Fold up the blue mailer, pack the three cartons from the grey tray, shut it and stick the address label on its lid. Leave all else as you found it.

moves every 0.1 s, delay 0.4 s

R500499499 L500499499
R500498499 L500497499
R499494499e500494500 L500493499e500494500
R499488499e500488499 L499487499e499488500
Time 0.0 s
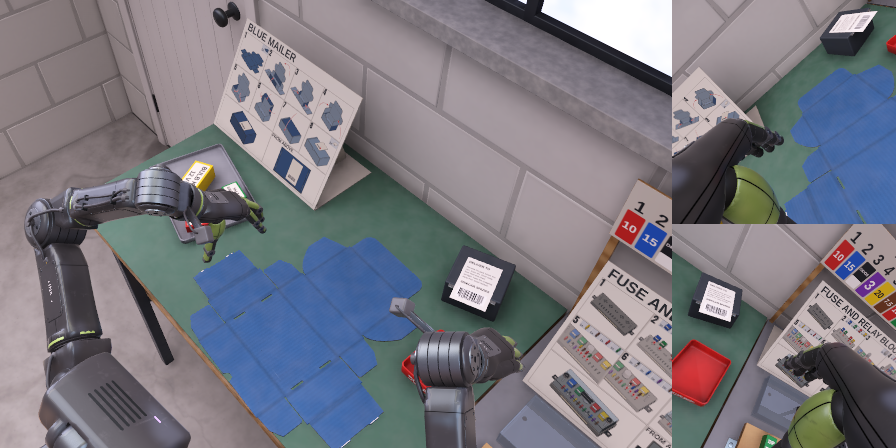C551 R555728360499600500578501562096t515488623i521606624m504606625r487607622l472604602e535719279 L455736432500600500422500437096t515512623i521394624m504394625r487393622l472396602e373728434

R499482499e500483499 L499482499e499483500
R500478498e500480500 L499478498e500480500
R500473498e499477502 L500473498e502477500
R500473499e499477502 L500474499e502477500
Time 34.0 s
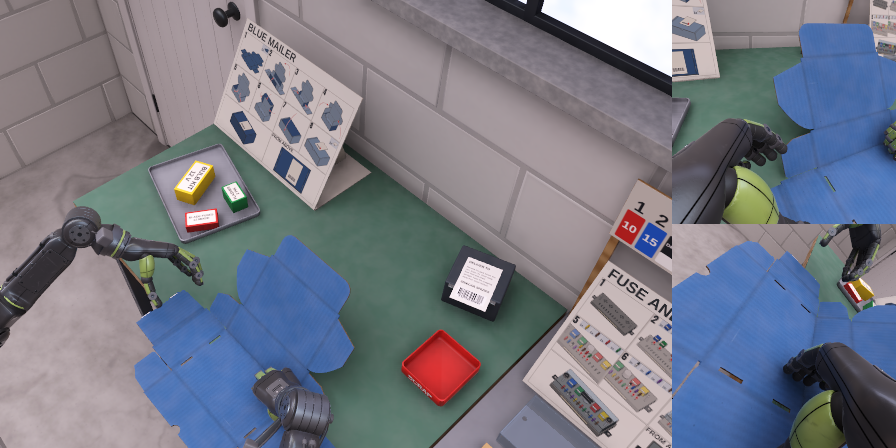C551 R474790370506600506437499578088t512495624i520599625m503598625r488599622l473597606e473759280 L422772426538574445420496440076t515499624i521408625m504408625r488407622l473410609e328770402

R498510496 L500501492502500500500e483477514
R498512496497500500500 L499507473510500500500e483490501
R498513496 L499511454518500500500e486506489
L500512446521500499500
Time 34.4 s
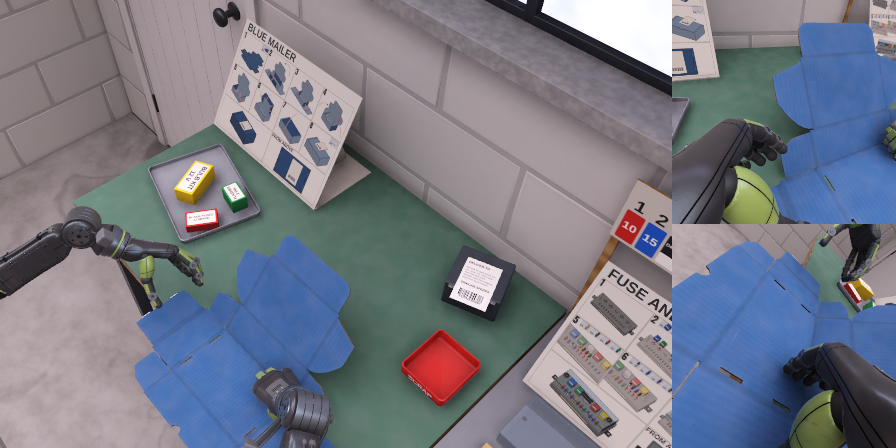C551 R474790370506600506437499578088t512495624i520599625m503598625r488599622l473597606e473759280 L422772426538575445420496440076t515499624i521408625m504408625r488407622l473410609e318761411

L501513447521500499500
L500513449521499499500
L500513451522499498500
L500512453522498495500
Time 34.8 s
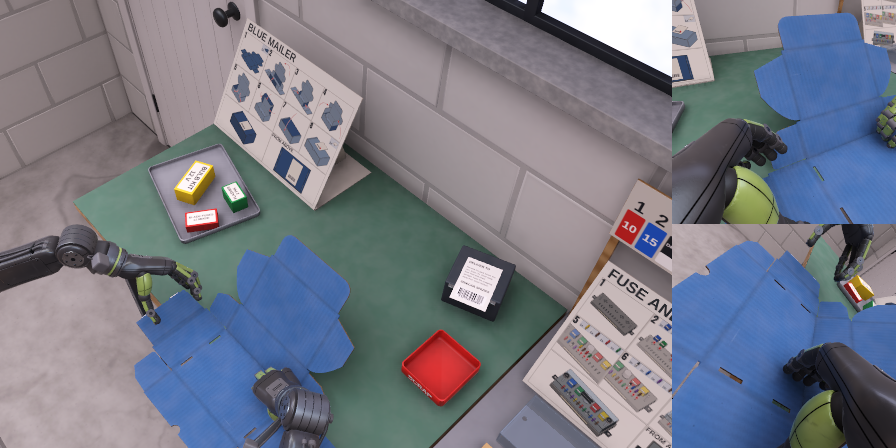C551 R474790370506600506437499578088t512495624i520599625m503598625r488599622l473597606e473759280 L422775417537582456420504440076t515499624i521408625m504408625r488407622l473410609e311756412

L500510456523497492500e494532436
L499508458524496488500e483527412
L498507463523495486500e476515397
L497506472519496488500e478501406
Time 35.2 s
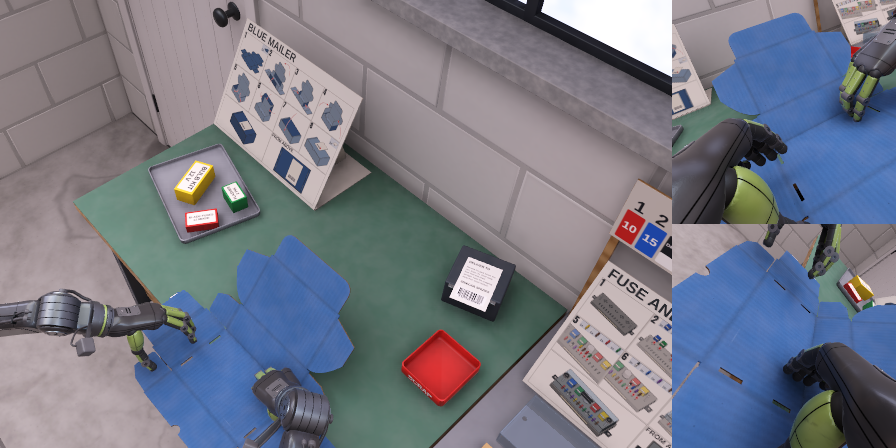C551 R474790370506600506437499578088t512495624i520599625m503598625r488599622l473597606e473759281 L422782395539591484421524444076t515499624i521408625m504408625r488407622l473410609e312768399

L498505480516497490500e485491421
L499505484514497491500e491485431
R499513497497499500500 L502506487512498492500e498486447
L510507500507500495500e507500484
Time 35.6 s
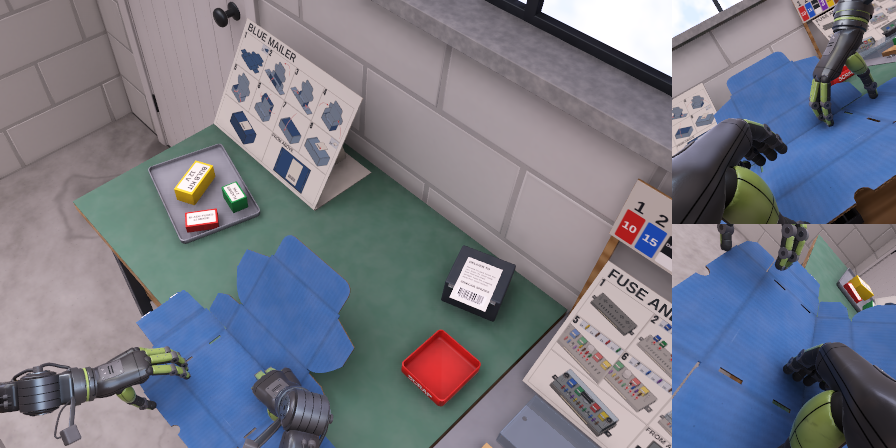C551 R474790370506600506437499578088t512495624i519599625m503598625r488599622l473597606e473759281 L422785377552584516429553453076t515499624i521408625m504408625r488407622l473410609e306779364

L516503512503502497500e512512520
L515490515500503499500e510515542
L511480511497505501500
L509477508494508504500
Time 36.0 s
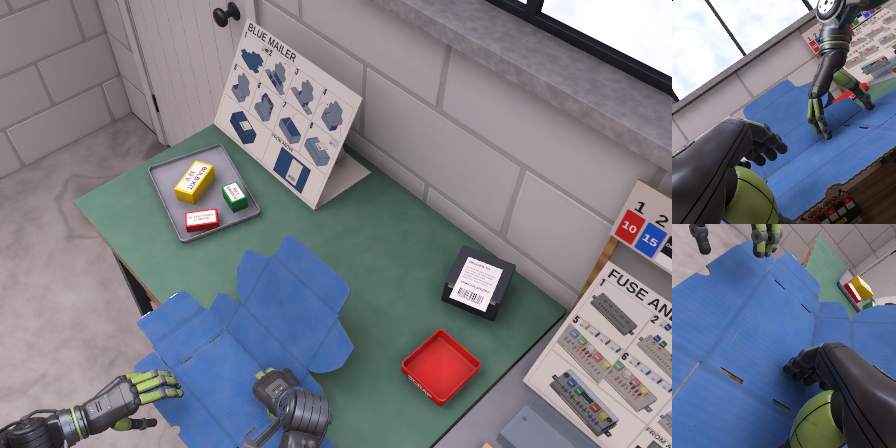C551 R474790370507600506437499578088t512495624i519599625m503598625r488599622l473597606e473759281 L422787369562570534439571464076t515499624i521408625m504408625r488407622l473410609e302774334

L511478508492510507500t499494501
L513483508491511510500t499492501
L514488508490511513500t499491501
L514493508490509515500t500490501
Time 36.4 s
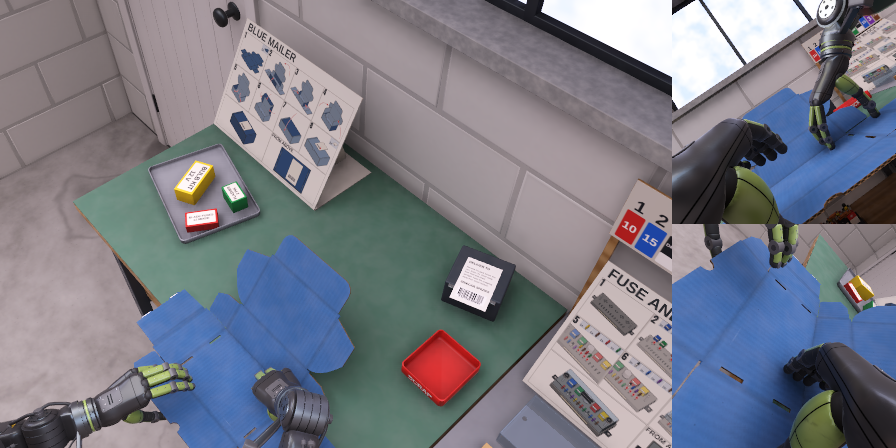C551 R474790370507600506437499578088t512496624i519600625m503598625r488599622l473597606e473759281 L428784373565569532439572467081t516503624i521408625m504408625r488407622l473410609e306779348

L513497507491508515500t500489501
L513499507491508515500t500489501
L513500507491508516500t500489501
L512501507491507516500t499489501
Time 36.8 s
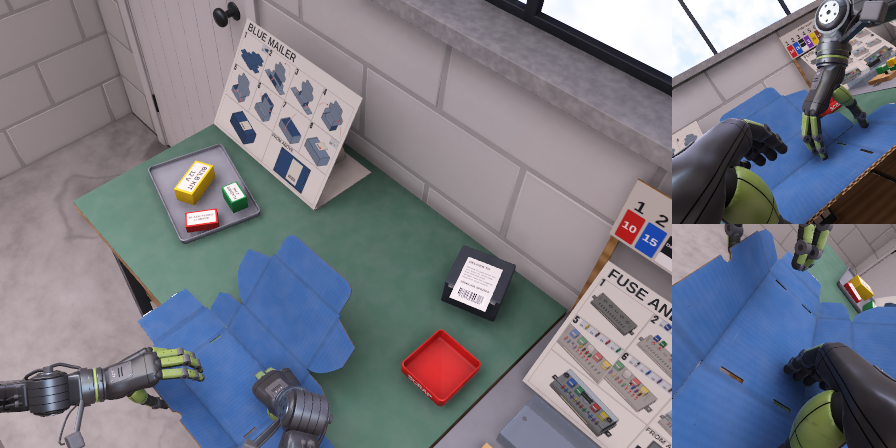C551 R474790370507600506437499578088t512496624i519600625m503598625r488599622l473597606e473759281 L432778376558580513426559468081t515504624i521408625m504408625r488407622l473410609e315780376

L512503507492506516500t499490501
L511505506492505517500t499491501
L510507505492505517500
L507511503494504514500
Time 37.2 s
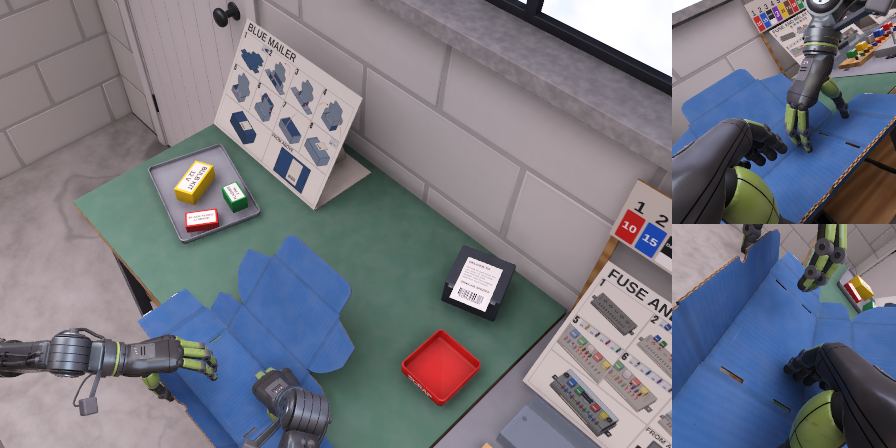C551 R474790370507600506437499578088t512495624i519600625m503598625r488599622l473597606e473759281 L436777378542591497413539470078t515501624i521408625m504408625r488407622l473410609e330777392

L504517502496503510500t498495500
L503522501
L502523501499501502500t497497500
L500521500
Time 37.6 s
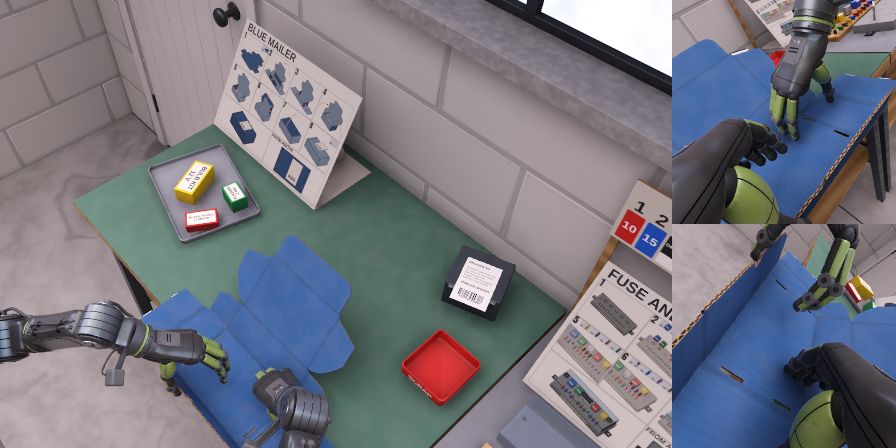C551 R474790370507600506437499578088t512495624i519600625m503598625r488599622l473597606e473759281 L439779380515597480404510474073t516496625i521408625m504408625r488407622l473410609e344773400

L499517500t498500500
L500512501t498500500
Lt498501500
L500508501499500502500t498501500
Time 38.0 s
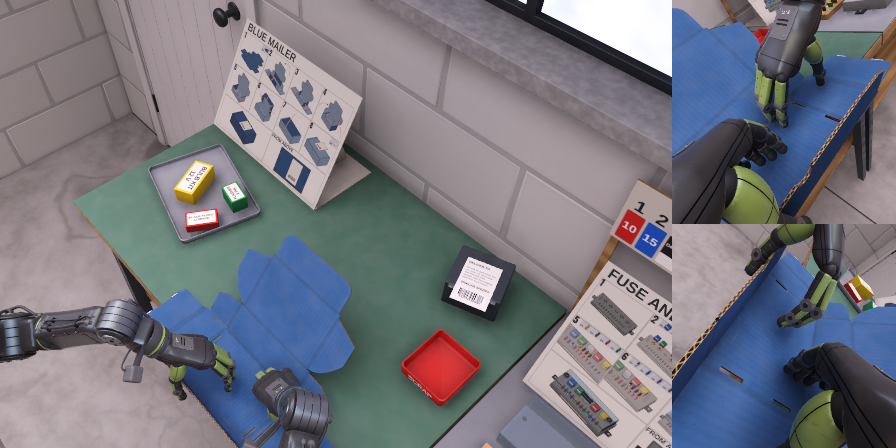C551 R474790370507600506437499578088t512495624i519600625m503598625r488599622l473597606e473759281 L440786380506597476403501477071t516494625i521408625m504408625r488407622l473410609e345773400

Lt499501500
L500508501498500503500t499501500
L500507502496500506500t500501500m499499501
R498510496 L501507502494500507500t500501500
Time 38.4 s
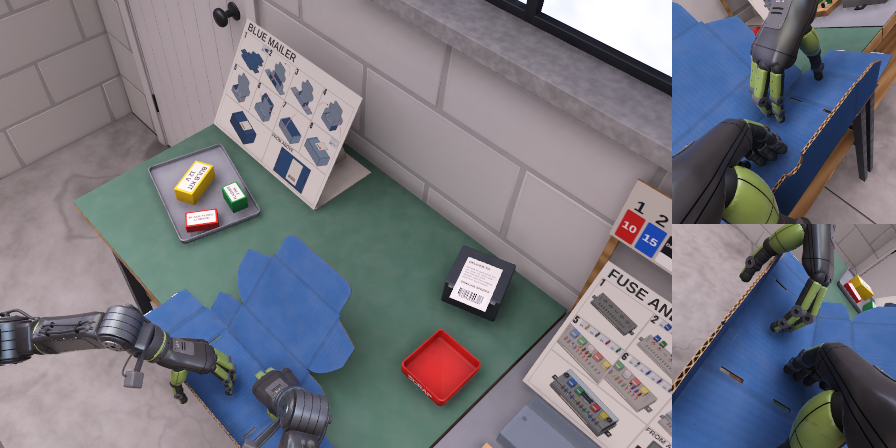C551 R474790370507600507437499578088t512496624i519600625m503598625r488599622l473597606e473759281 L440790379507597477403502477072t514495625i521408625m504408625r488408621l473410609e344773399

R498499496 L500508502495501506500r499500501
R498487495497503502500t503508502i502493501m501495501r500492500l499496502 Lr498499501
R498478492498514506500t502524501i501486501m501491500
R497475487499523510500t502540498i500478501m500487500
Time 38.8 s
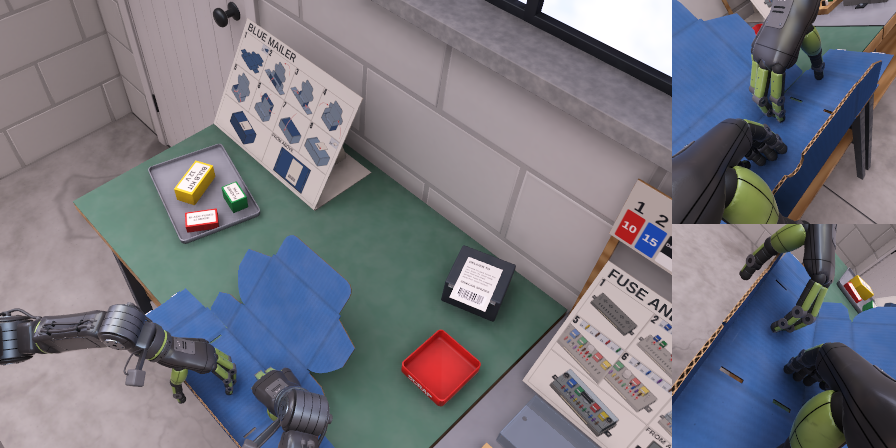C551 R474790370507600506437499578088t512496624i519600625m503598625r488599622l473597606e473759281 L440789380505597475403499476074t514498624i521408625m505408625r488408621l473409609e344773399

R496477485500527512500t500494499i500503499m500499500r500499500 Lm498497501
R497478485500528512500t500493499i500498499m500495500r500489500l500490501 Lr498497501
R497480486500529512500t499489499m500495500 Lm499496501
R497483486500529513500i500492499m500495500r500495500l500494500
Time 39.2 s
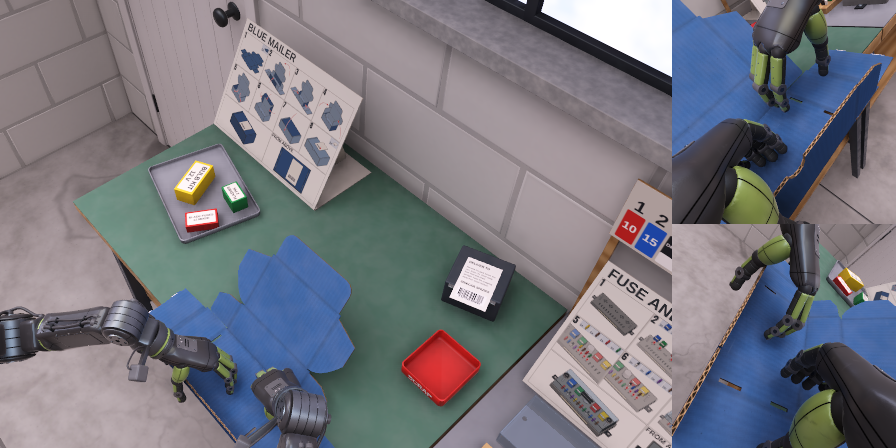C551 R473784367501600503448498586066t515510626i521590626m504592625r488592622l472593608e474758279 L440789380504596474403498477075t515498624i521408625m504410625r488409621l473409609e345773400

R497487485499528513500t500501500i500496500m500495500r500497500l500498500 Lr498497501
R497491485499528512500t500504500i500498500m500498500e489507480 Lt500500501
R497495485500528512500t502521497i500490499m500493499l500499500e486509481
R497499485500528513500t500501500i500498500m500499500 Lm499496500r498497501
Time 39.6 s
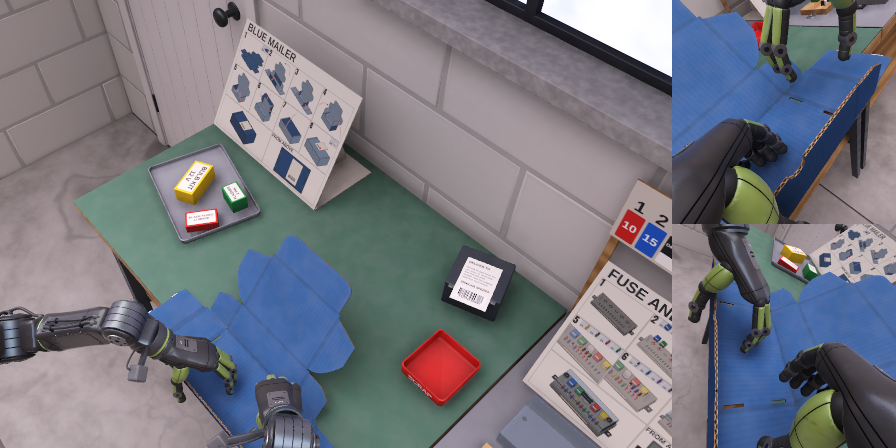C551 R471775361486599506489492599059t515511625i521585626m504585625r488582622l472583609e472759269 L440789380504596474403498477075t515498624i521408625m504409625r488408621l473409609e345773400

R497502485500528513500m500499500 Lt500501500
R497503486499529512500i500504500 Lt500496500i500504501m500501500r499506500l500504501
R497504486499529512500 Lt501489501i500508501m500504500r500507500
R497504487500525511500 Lt501480500i500512500m500507499
